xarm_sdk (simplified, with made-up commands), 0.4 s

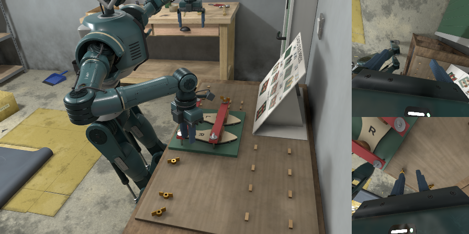R 374 -386 133, 0 0 -100, 70 -71 0, 30. L 306 401 287, -1 1 -100, 99 -12 -1, 110. Base. Camera 507 -1203 730, -17 83 -53, 99 15 -8
right.set_servo_cartesian([373.8, -385.8, 133.1, -179.9, 0.3, 44.6])
right.set_gripper_position(233)
left.set_servo_cartesian([305.8, 400.6, 286.6, -179.7, -0.3, 83.0])
left.set_gripper_position(850)
base.move(0.0, 0.0, 0.0)

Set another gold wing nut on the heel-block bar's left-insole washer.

right.set_servo_cartesian([335.1, -496.1, 88.4, -180.1, 0.2, 12.1])
left.set_servo_cartesian([305.8, 400.5, 286.7, -179.7, -0.3, 83.0])
base.move(0.0, -0.1, 0.0)
